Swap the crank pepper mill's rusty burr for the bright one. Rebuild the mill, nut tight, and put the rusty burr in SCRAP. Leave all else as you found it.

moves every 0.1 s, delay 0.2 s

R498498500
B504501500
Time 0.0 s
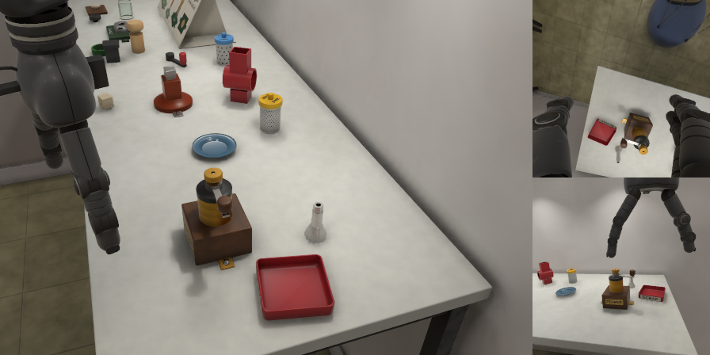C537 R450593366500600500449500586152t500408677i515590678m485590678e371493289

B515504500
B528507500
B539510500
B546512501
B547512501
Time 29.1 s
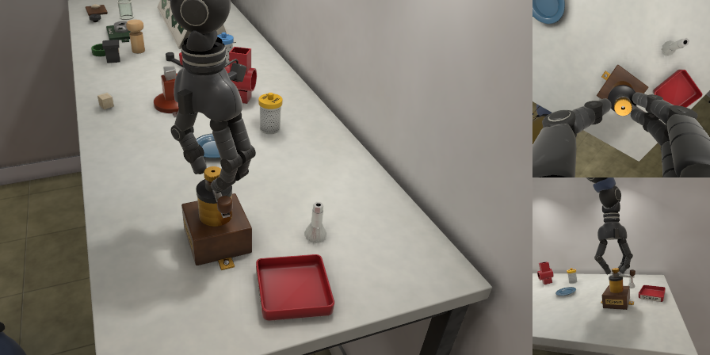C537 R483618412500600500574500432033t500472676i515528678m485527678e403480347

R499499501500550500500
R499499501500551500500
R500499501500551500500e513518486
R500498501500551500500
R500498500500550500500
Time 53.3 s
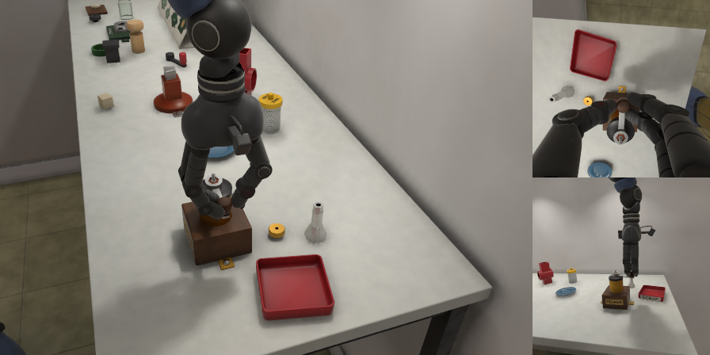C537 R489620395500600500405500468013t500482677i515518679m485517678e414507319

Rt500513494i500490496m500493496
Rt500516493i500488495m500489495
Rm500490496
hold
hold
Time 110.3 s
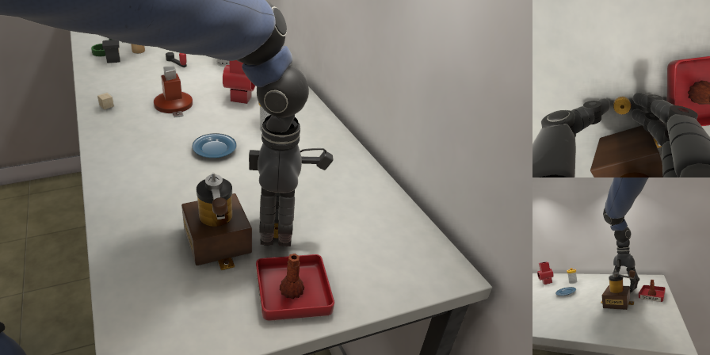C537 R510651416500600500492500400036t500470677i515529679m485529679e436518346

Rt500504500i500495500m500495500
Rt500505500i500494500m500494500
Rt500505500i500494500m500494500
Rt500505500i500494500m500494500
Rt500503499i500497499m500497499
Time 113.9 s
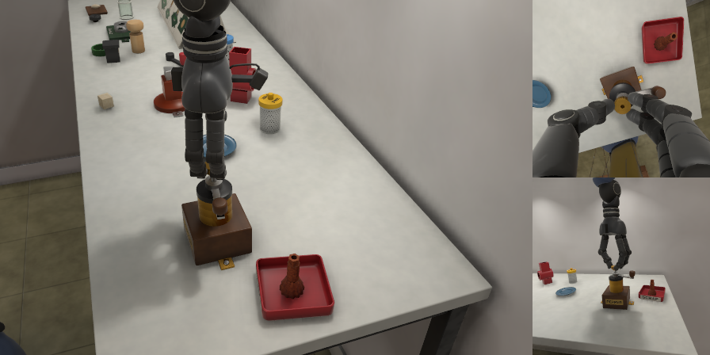C537 R483615412500600500492500400020t500478676i515520678m485520678e415500329

R498504501t500508497i500493498m500494498
R498502501
Rt500509497i500492498m500493498
R498498501t500510496i500490497m500492497
hold
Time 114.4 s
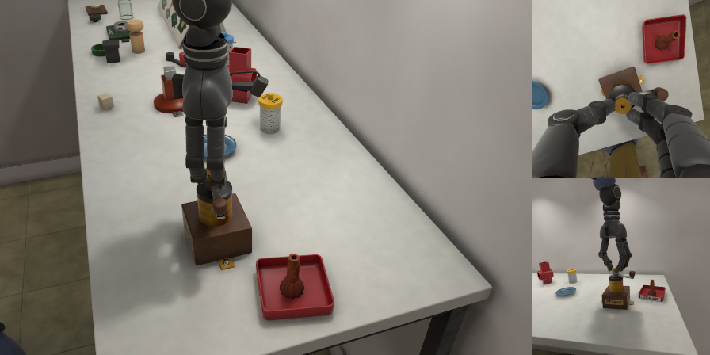C537 R483617412500600500492500400019t500478676i515521678m485520678e416501329

Rt500510497
R498498501500511500500e508514493
R498498501500531500500
R499498501500545500500
R498498501500550500500e508514494
R498498501500550500500t500508497i500492497m500493498
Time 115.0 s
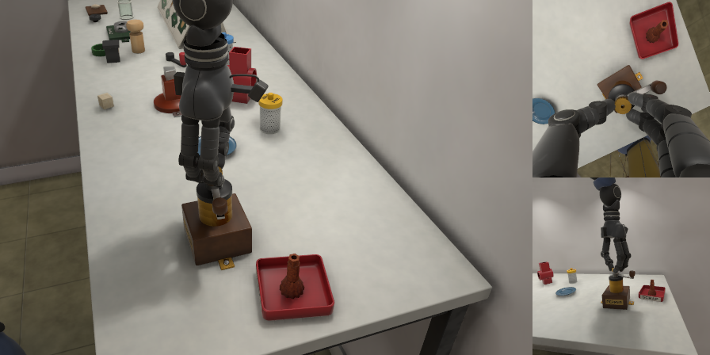C537 R483617412500600500464500407019t500479676i515520678m485520678e418504327

R499498500500551500500
R498498500500551500500t500507497m500494498e507513495
R498498500500552500500i500493498
R499498500500551500500t500509497
R498498501500551500500t500511496i500492498m500494498e507512496
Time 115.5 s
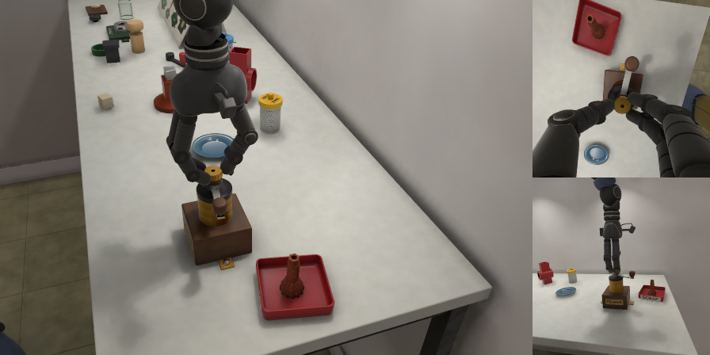C537 R483617412500600500404500472019t500477676i515520678m485519677e420510324

R498498500500550500500m500493498
R498498500501549500500
R498498500500548500500m500494498
R498498500500547500500
R498498500500546500500
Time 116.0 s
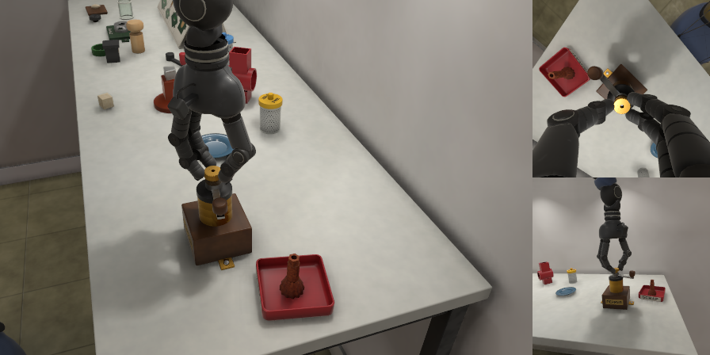C537 R483617411500600500420500560019t500477676i515519678m485518677e422514322

R498498500500546500500t500510497i500494498m500495499e498496501
R498498500500547500500e496492503
R497498501500547500500
R497499501501548500500t500509497
R498499500501547500500t500508497i500495498m500496498
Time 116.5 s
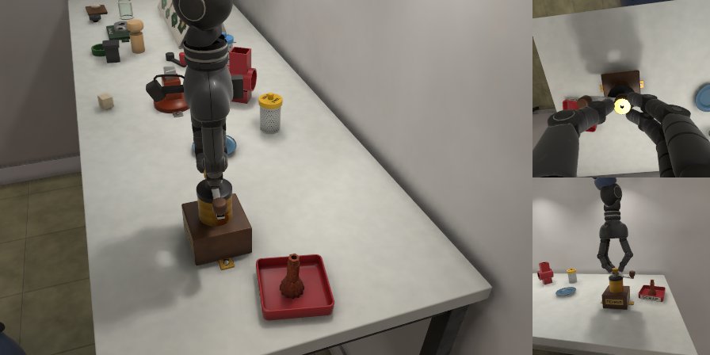C537 R483617411500600499494501600019t500478676i515519678m485519678e422513323

R497498501500546500500e501502499
R497498501500545500500t500507498e499496502
R498498501500545500500t500508497i500494498m500495498
R498498501500545500500t500509497i500493498m500493498
R498499501501546500500
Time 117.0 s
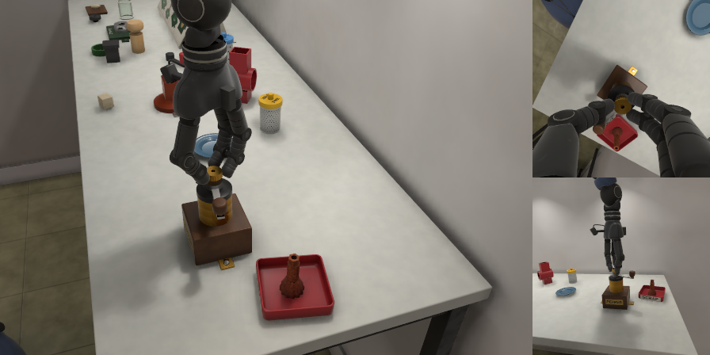C537 R483617411500600500571500570019t500478676i515520678m485520678e422513322

R498498501501542500500t500510497
R498498501500525500500
Rt500509497
Rt500506498i500494498m500495499
Rm500496499
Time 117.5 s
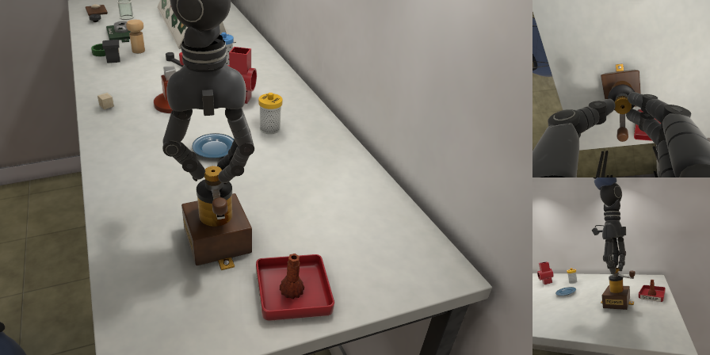C537 R483617411500600500599500513019t500478676i515520678m485520678e423515321

Rt500504499i500496499m500497499
Rt500501500i500499500m500499500
Rt500499500i500501500m500501500
Rt500498500i500502500m500502500
Rt500497500i500503500m500504500
Rt500495500i500506500m500506500
Rm500506500
hold
Rm500501500
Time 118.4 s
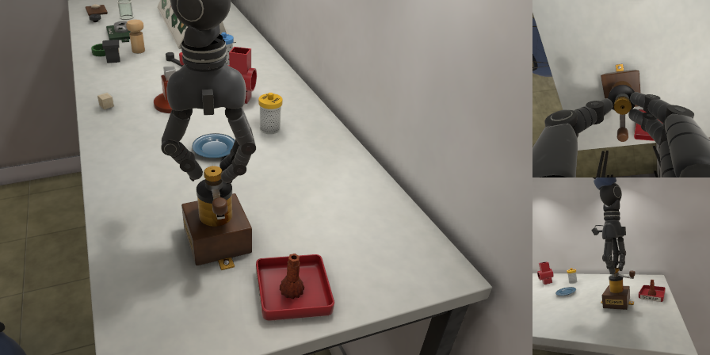C537 R483617411500600500599500514030t500473677i515525679m485525678e423515321

hold
R498499500500494500500
R498499500500476500500e496493503
R499498500500460500500
R499497500500453499500
R499498500500452499500
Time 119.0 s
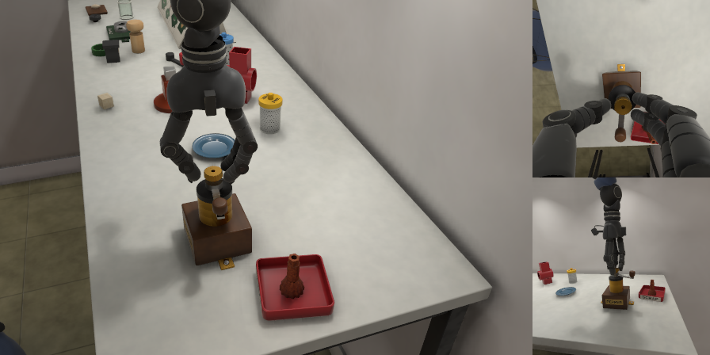C537 R482617411499600500596500528033t500471677i515528679m485527678e422514322

R500499500500452500500e499495503
R500499500500451500500
R500499500500451500500
R499498500500452499500
R499498501500452499500
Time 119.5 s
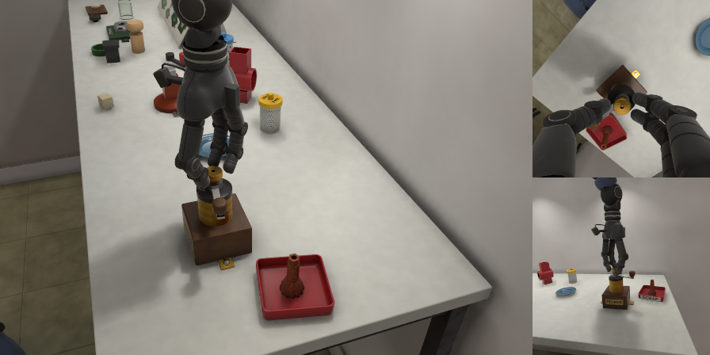C537 R483617411500600500539500592033t500471677i515528679m485527678e419509324

R499498500499452500500e498494506
R499499501499452500500
R499499501500451500500
R499498501500450500500
R499498501500449499500
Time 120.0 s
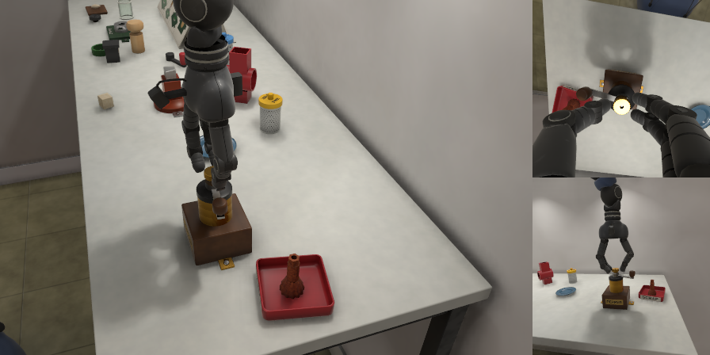C537 R483617411499600500452500588033t500471677i515528679m485527678e417503327

R499498502500450499500
R498499501500450500500
R498499501500450500500e497492507
R498498501500449499500
R498498501500449499500
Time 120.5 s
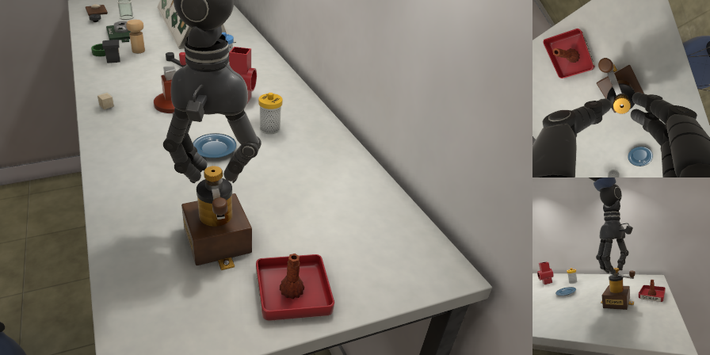C537 R483618412500600500401500514033t500471677i515528679m485527678e413496332

R498498502500450500500
R498498501500449500500
R498498500500450500500
R498498500500449500500
R498499500500450500500e495492509
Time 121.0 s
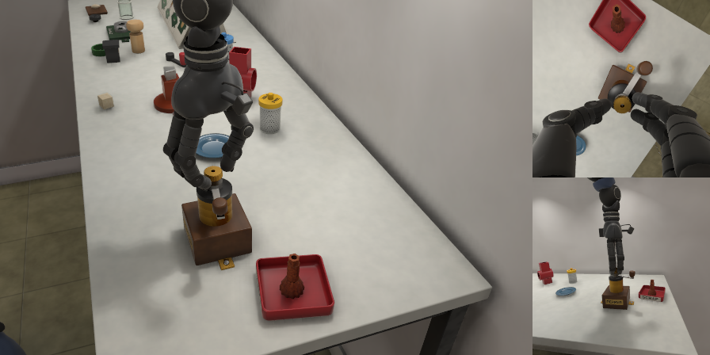C537 R483618412500600500430500428033t500471677i515528679m485527678e409489338

R498499500500449500500
R498499500501449500500
R497498500501449499500
R497498500500451499500e494491511
R498498500500451500500e498496508
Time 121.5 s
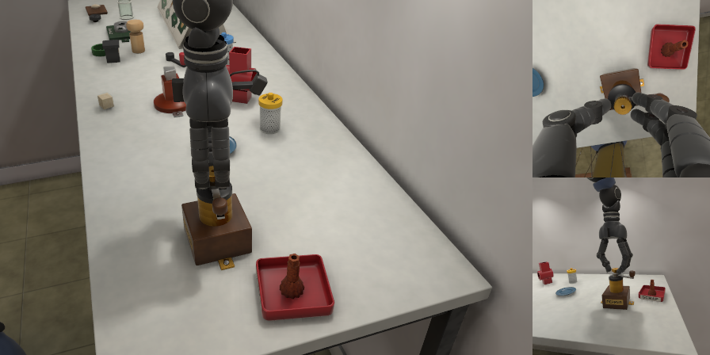C537 R483618412500600500517500402033t500471677i515528679m485527678e405483344

R499499500500457500500e502501503
R499499500500476500500
hold
hold
Rt500502500i500497500m500498500
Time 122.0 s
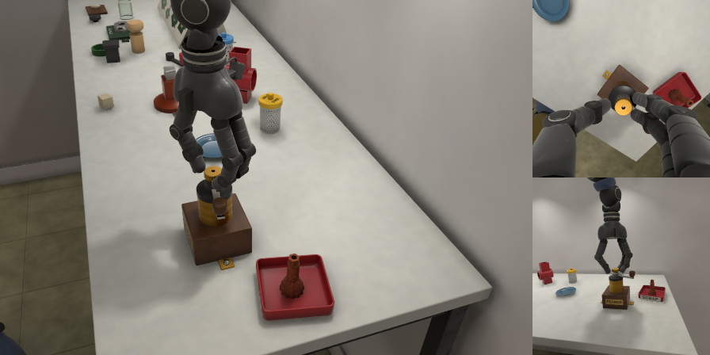C537 R483618412500600500580500441033t500471677i515528679m485527678e402480347

Rt500505500i500494500m500495500
R499498500t500505500i500494500m500495500
Rt500505500i500494500m500495500
Rt500504499i500496499m500497499
Rt500509497i500492497m500493498
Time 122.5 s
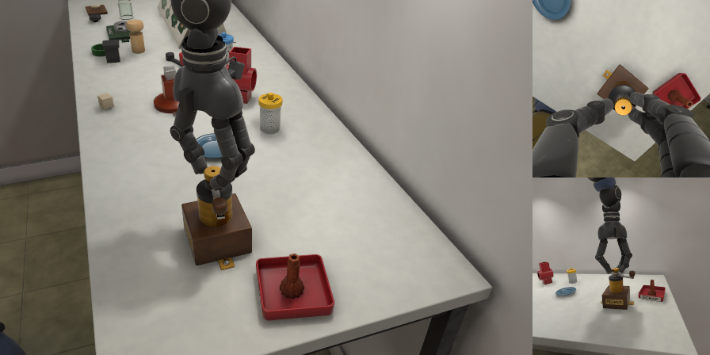C537 R483618412500600500581500441024t500476677i515523679m485523678e402480348

Rt500511496i500491496m500492497
R498498501500514500500t500509496
R499498501500535500500t500510496i500491497m500492497
R499498501500547500500i500490497
R499498501500550500500t500511497i500489497m500491498
R499498501500551500500t500512496m500491497e513517485
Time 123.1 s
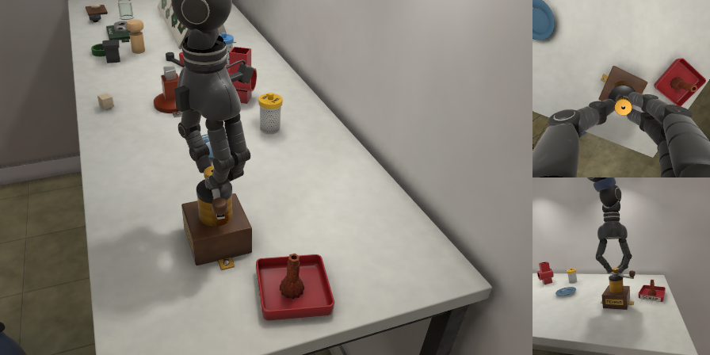C537 R483618412500600500557500418019t500479676i515521678m485520677e404482346

R499497501500551500500
R499498500500551500500t500509497i500491497m500492498
R499498500500550500500t500508497i500492497m500494498
R498498500499550500500t500507498i500493498m500495499
R498498500500550500500t500507498i500494498m500496499
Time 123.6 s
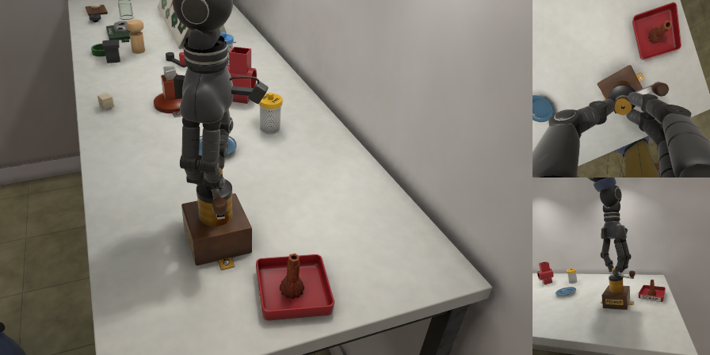C537 R483618412500600500467500406019t500479676i515520678m485520678e408489338

R499498500500550500500t500507498e512517489
R499498500500551500500t500506498i500495498m500497499
R498498500500551501500i500496499m500498499
R498498500500551501500t500505498
R498498500500550500500
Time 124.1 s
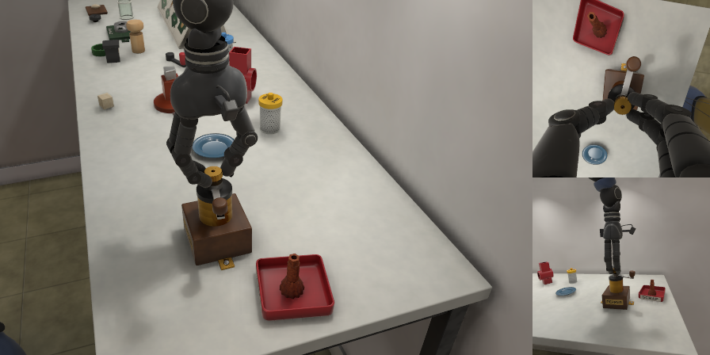C537 R484618412500600500404500471020t500478677i515520678m485520678e413496332

R498498500500550500500
R498498500500550500500t500507497e510516493
R498498500500549501500
R497498500500549501500t500508497i500495498m500497499
R497498500500549500500t500509497m500496499
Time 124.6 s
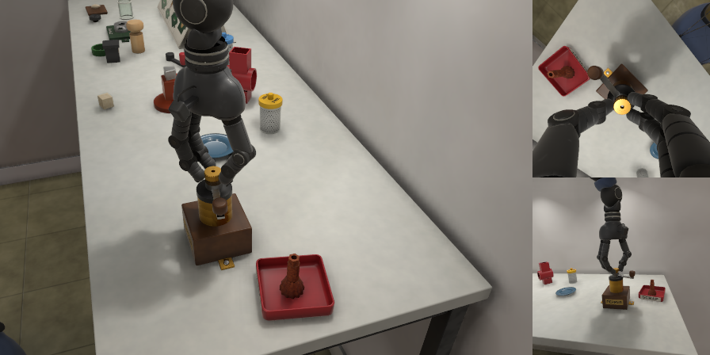C537 R484618411500600500419500559020t500477676i515520678m485520678e416502328

R497498501500549500500i500494498m500495499
R497498501500548500500t500510497
R497498501500548500500t500509497e507513495
R497498501500548500500m500496498
R497498501500548501500t500508497i500495498
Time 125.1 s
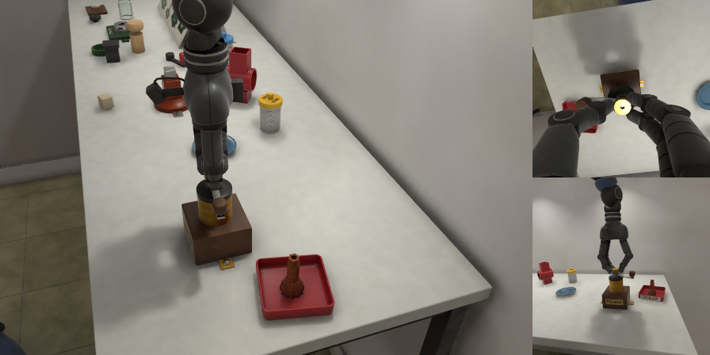C537 R483618411500600500496500600019t500478676i515520678m485520678e419508325

R497498501500548501500m500497499
R497498501500548500500
R497498502500548500500t500508497i500494498m500496499e506513495
R498498502501548500500t500509497m500494498
R498498502500547500500
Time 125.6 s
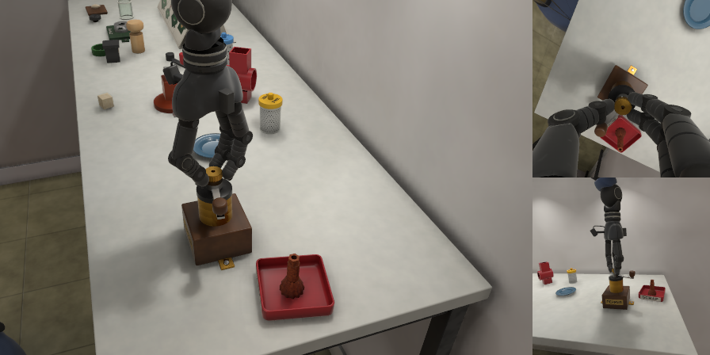C537 R483618411500600500576500565020t500478676i515520678m485521678e421512323

R498498502500534500500i500493498
R498498501500515500500
hold
Rt500507498m500495499
Rt500504498i500496498m500497499
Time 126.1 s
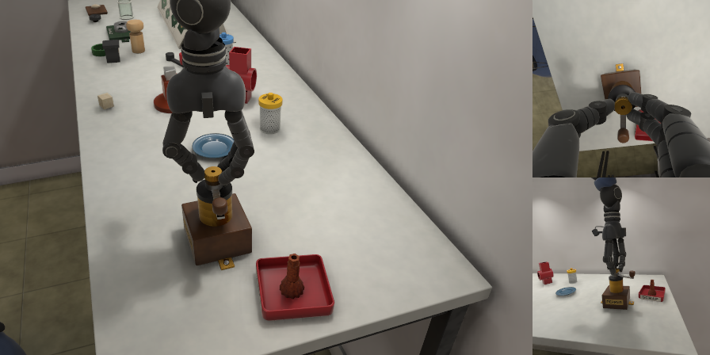C537 R482618411500600500599500513019t500479676i515520678m485520678e422516321

Rt500502499i500498499m500499499
Rt500500499i500501500m500500499
Rt500499500i500501500m500501500
R499498501t500497500i500503500m500503500
Rt500496500i500504500m500504500
Rt500495500i500506500m500506500
Ri500504500
Rm500502501
R498498500500486500500e498495501
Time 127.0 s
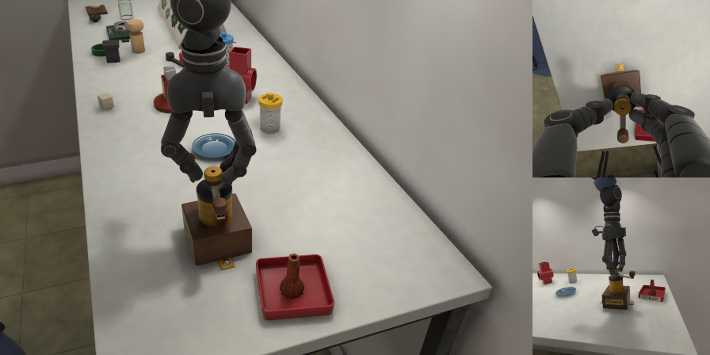C537 R483618411500600500599500514029t500473676i515526678m485525678e423515322

R499498500500466500500
R499498500500455499500
R499499500500452499500
R499499500500451500500
R500498500500451500500
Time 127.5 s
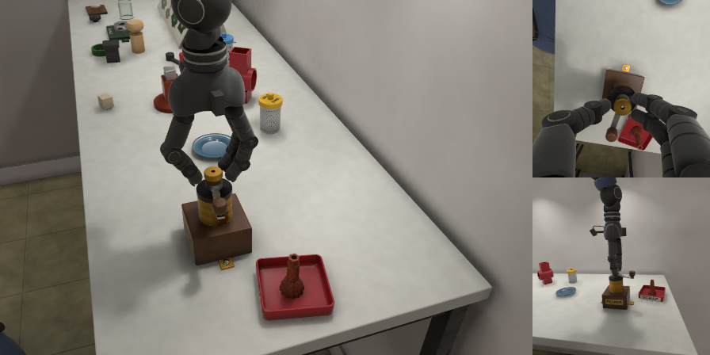C537 R483618411500600500586500552033t500472676i515528678m485528679e421512323

R500498500500452500500e498495503
R499498500500452499500
R499498500500452499500
R499498501500452499500
R499498501500452500500
